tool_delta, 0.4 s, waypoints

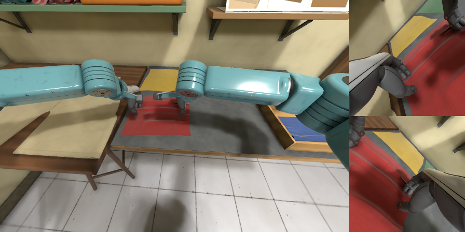R 32 338 362, 0 100 1, 7 -1 100, 29, tips 15 25 124, 21 69 125, 4 69 125. L -155 337 367, 0 100 2, -6 2 -100, 28, tips 15 -25 124, 21 -69 125, 4 -69 125. Base. Head 4 46. Camera 352, 0 72 69, 100 0 0

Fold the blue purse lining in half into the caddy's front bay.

R500500504500500500491t501504500i500496500m500495500 L500500503500500500492t500497500i500504500m500505500 B500500500 E500500
